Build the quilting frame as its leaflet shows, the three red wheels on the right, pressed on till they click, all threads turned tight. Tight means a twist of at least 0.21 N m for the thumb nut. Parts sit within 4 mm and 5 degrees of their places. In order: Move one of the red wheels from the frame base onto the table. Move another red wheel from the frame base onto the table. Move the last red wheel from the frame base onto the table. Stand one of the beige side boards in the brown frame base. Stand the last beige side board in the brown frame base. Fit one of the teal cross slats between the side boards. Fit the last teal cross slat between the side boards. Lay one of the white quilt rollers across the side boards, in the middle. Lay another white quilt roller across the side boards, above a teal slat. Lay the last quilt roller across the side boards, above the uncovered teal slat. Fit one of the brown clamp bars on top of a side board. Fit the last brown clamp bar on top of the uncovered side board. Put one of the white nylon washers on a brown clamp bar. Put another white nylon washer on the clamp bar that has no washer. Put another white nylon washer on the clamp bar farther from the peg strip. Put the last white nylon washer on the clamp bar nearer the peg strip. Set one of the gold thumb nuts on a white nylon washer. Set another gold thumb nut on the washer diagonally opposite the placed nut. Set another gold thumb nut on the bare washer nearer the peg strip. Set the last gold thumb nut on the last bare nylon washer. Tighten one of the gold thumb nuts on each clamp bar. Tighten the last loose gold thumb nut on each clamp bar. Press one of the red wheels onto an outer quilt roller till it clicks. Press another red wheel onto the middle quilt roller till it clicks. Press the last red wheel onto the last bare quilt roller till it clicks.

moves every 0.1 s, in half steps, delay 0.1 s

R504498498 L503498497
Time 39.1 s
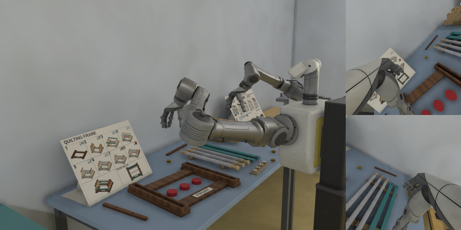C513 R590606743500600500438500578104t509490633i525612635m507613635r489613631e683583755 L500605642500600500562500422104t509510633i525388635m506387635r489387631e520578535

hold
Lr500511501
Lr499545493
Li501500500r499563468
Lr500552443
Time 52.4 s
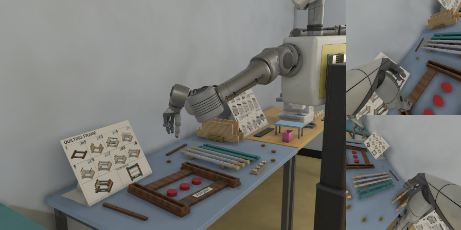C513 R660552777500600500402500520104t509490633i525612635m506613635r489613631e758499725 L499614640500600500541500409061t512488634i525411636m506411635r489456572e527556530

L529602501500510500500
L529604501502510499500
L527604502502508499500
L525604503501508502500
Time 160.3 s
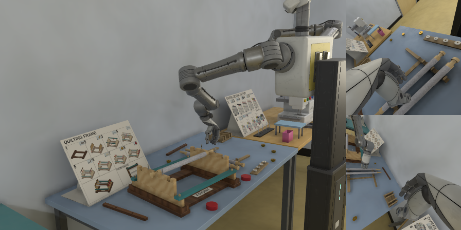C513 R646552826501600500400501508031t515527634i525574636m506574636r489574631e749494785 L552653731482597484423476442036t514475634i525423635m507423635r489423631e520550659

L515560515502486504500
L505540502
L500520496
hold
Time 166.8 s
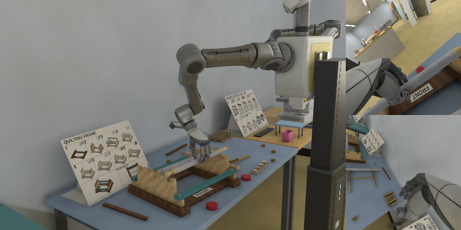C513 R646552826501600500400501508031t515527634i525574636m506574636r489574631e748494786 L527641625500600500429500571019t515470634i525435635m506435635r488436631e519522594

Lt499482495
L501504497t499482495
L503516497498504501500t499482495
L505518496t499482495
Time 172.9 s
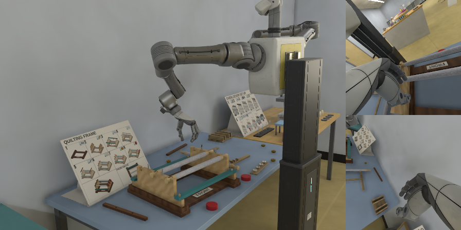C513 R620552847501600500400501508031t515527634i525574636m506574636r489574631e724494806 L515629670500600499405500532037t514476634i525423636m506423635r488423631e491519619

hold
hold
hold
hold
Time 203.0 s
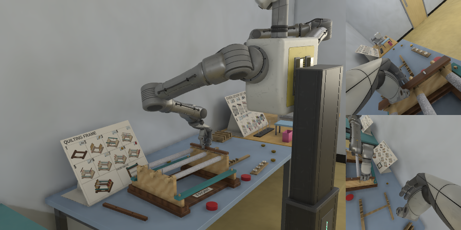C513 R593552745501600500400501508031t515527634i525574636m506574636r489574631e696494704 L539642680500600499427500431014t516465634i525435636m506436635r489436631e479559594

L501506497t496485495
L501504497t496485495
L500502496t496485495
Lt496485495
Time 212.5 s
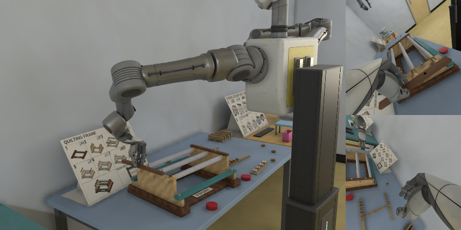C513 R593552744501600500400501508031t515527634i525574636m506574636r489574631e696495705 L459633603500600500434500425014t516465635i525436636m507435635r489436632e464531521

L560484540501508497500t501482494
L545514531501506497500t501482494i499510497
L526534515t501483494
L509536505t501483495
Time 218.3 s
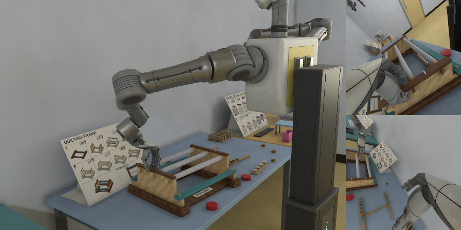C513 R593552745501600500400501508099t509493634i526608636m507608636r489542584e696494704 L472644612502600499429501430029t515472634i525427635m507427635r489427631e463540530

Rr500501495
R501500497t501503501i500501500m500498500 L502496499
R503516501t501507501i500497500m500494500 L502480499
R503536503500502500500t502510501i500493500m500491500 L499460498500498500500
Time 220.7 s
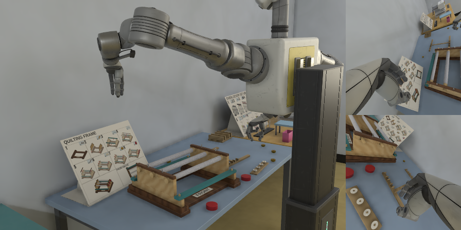C513 R618650721500600500403500523028t515529634i525573635m507573635r489544571e707542699 L442553593500600500509500400029t515472634i525427635m507427635r489427631e484493491

R550586469502504499500
R541582474500504500500
R526568485
R510548494 L502500499
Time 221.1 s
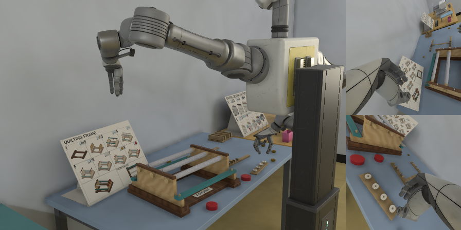C513 R628667716500600499403500526028t515529634i525573635m507574635r489544571e712557688 L442553593500600500510500400029t515472634i525427635m507427635r489427631e485493491

R502524499502500499500
R500508500
hold
hold
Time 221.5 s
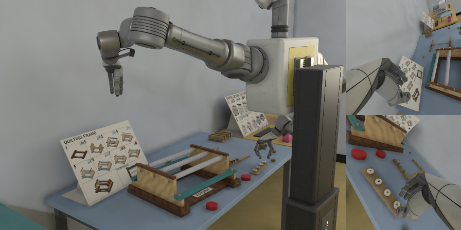C513 R628672716500600500403500526028t515529634i525573635m507574635r489544571e712563685 L442553593500600500509500400029t515472634i525427635m507427635r489427631e484493491

hold
hold
R501498502
R502498504 L504498498
L504498498
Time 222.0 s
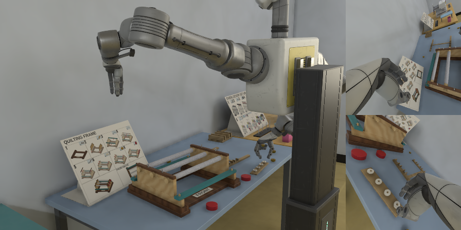C513 R628672716500600500403500526028t515529634i525573635m507574635r489544571e712563685 L442553593500600500509500400029t515472634i525427635m507427635r489427631e484493491

hold
hold
R501512497
R500526496
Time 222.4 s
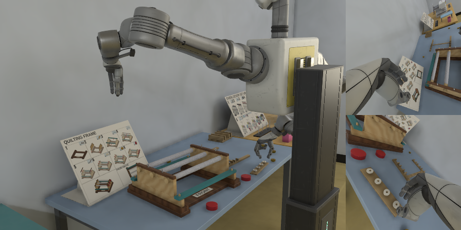C513 R629672716500600500403500526028t515529634i525573635m507574635r489544571e711563685 L442553593500600500509500400029t515472634i525427635m507427635r489427631e485493491

R500534496
R501530497
R502518499
R502506499
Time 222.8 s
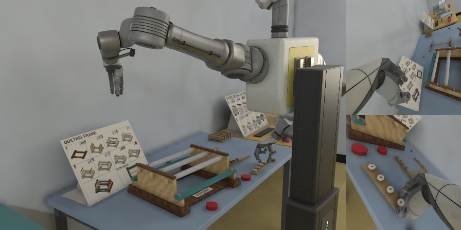C513 R628679716500600500403500526028t515529634i525573635m507574635r489544571e710568684 L442553593500600500509500400029t515472634i525427635m507427635r489427631e485493491

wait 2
Ri500499500m500499500
Rt501504500i500496500m500496500
Rm500496500
Ri500495500m500496500
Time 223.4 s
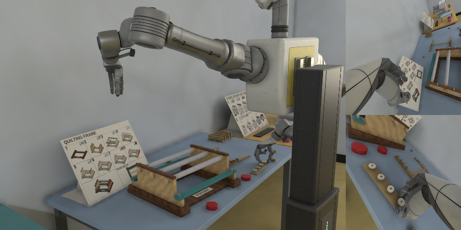C513 R628679716500600500403500526026t515529634i525572635m507572635r489544571e709569684 L442553593500600500509500400029t515472634i525427635m507427635r489427631e485493491

Rt500503500i500495500m500496500
Ri500495500m500496500
Rt500503500i500495500m500495500
Rt500498500i500500499m500495500
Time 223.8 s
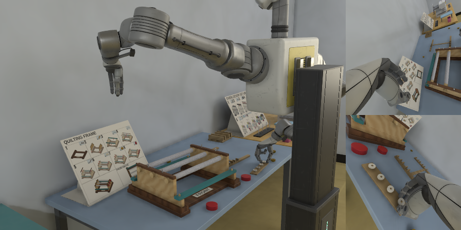C513 R628679716500600500403500526017t516533634i526567636m507567635r489544571e709568684 L442553593500600500509500400029t515472634i525427635m507427635r489427631e485493491

Ri500501499m500495500
Rm500495500
Rt500504499i500498500m500500499
Rt501508499i499496500m500499499r500500497
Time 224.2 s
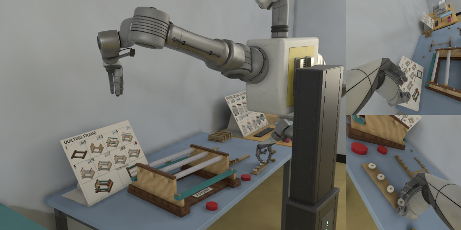C513 R628679716500600500403500526017t515531634i526567635m507562636r489544571e709568684 L442553593500600500509500400029t515472634i525427635m507427635r489427631e485493491

R502496499t501507499m500500499
R500480500t500505499m500498499r500500497
R497462497t500506499i500496499m500497499r500500497
R479442491t500507498m499496498r500500497
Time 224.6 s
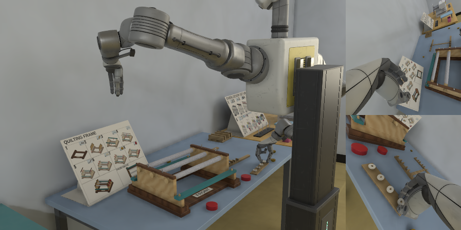C513 R628678716500600500403500526015t516533634i525566636m507563635r489544568e710567684 L442553593500600500509500400029t515472634i525427635m507427635r489427631e485493491

R456430482t500507498r500500497
R434430476t500509498i499495498r500501497
R420436470t500509498i499494498m500496499r500501497
R412440470t500511497i499494498r500501497
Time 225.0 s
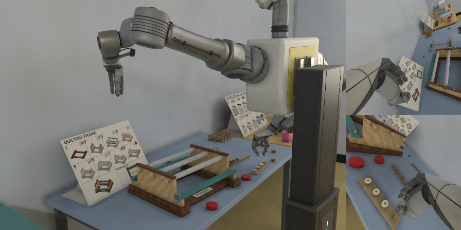C513 R620665713500600500403500526014t516534634i526565635m506562635r489544564e711561687 L443553593500600500509500400029t515472634i525427635m507427635r489427631e485493491

R411444468t500511497i499494498m500495498e463508535
R408446467t500511497r500501498e454516536
R406450467t500511497e449524534
R406452467t500511497r500502499
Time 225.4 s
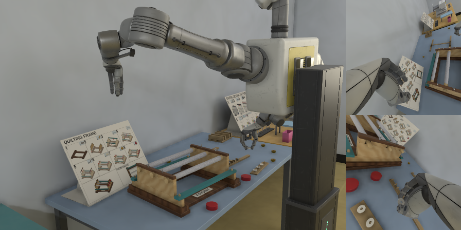C513 R604655707500600501403500526013t516534634i526565635m506562635r489545562e704563694 L442553593500600500509500400029t515472634i525427635m507427635r489427631e485493491

R404452468t500511497
R404454468t500511497
R403456469t500511497
R402458467t500509498m500497499
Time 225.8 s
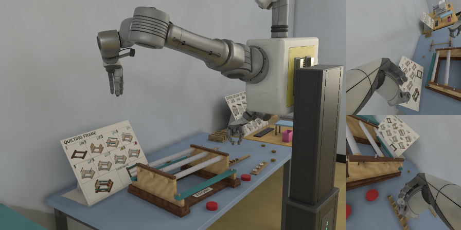C513 R581644700500600500403500526013t516534634i526564635m506561635r489547560e691571700 L442553593500600500509500400029t515472634i525427635m507427635r489427631e485493491

R403458469t500510497
R403460469t500509498
R401464470t499508498i499495499m500497499e394530520
R401470470t499508498
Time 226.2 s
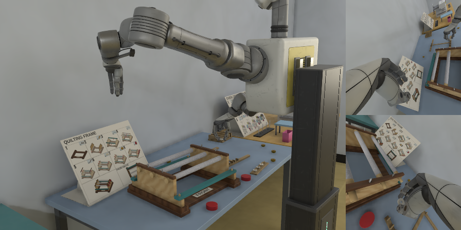C513 R560635693500600500403500526013t516534634i526564635m507562635r489547560e671580704 L442553593500600500509500400029t515472634i525427635m507427635r489427631e485493491

R402476472t499508498
R416492474t499508498
R436510481t499509498
R468526490t500510497i499494498m500496498
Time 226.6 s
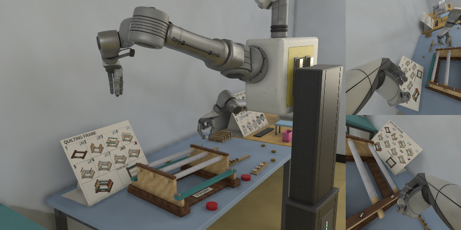C513 R542631688501600500403500526014t516534634i526565636m507562635r489547560e650586705 L442553593500600500509500400029t515472634i525427635m507427635r489427631e485493491

R492532497t500511497i498493498
R504524500t500511497
Rt499507498i499495498m500498499
Rt499507498
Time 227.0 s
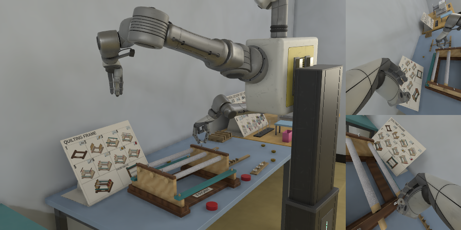C513 R535637686501600500403500526013t516534634i525565636m507562635r489547560e645589702 L442553592500600500509500400029t515472634i525427635m507427635r489427631e485493491

Rt499508498
R501500497t499508498r500499500
R499502492t499508498
R499506487t499508498
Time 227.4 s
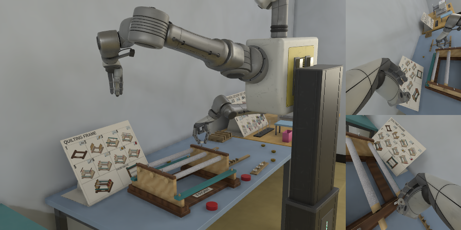C513 R535637686500600500403500526014t516533634i526564635m507562635r489547560e645590702 L442553592500600500509500400029t515472634i525427635m507427635r489427631e485493491

R501508491t499508498
R503506497t499508498
R502506499t499508498
R502508499t499508498
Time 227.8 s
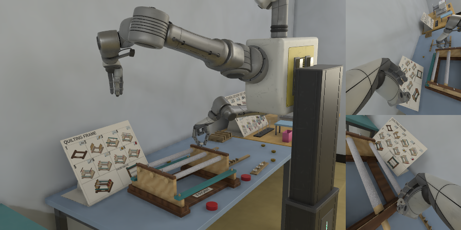C513 R534639684500600500403500526014t516533634i526564635m507562635r489546560e645591701 L442553592500600500509500400029t515472634i525427635m507427635r489427631e485493491

Rt499508498
Rt499508498
Rt499508498
Rt499508498
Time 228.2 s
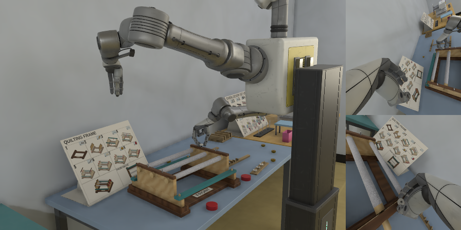C513 R534640684500600500403500526014t516533634i526564635m507562635r489546560e645591700 L442553592500600500509500400029t515472634i525427635m507427635r489427631e485493491

Rt499508498
Rt499508498
R504500500t499508498
Rt499508498
Rt499508498
Rt499508498
Rt499508498
Rt499508498
R503502501t498508498
R503506501t498508498
R504508498t498508498
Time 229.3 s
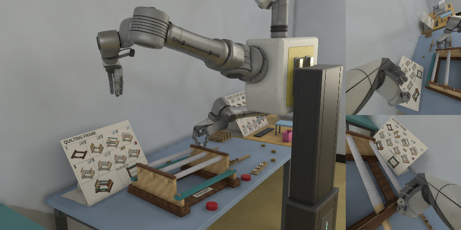C513 R534640684500600500403500526014t516533634i526564635m507562635r489546560e645592700 L442553592500600500509500400029t515472634i525427635m507427635r489427631e485493491

Rt498508498
Rt498508498
Rt498509497i499494498
R503502501t499510497m500497499
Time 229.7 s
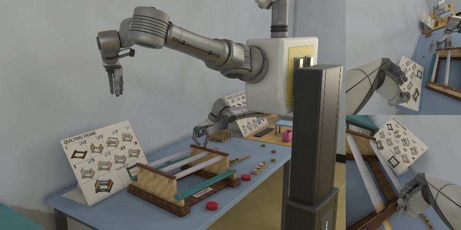C513 R535641684500600500403500526014t516533634i526564635m507562635r489546560e645592700 L442553592500600500509500400029t515472634i525427635m507427635r489427631e485493491

Rt499505499i499497499m500498500
Rt500500501i499500500m499500500
Rt500499500i500501500m500501500
Rt500499500i500501500
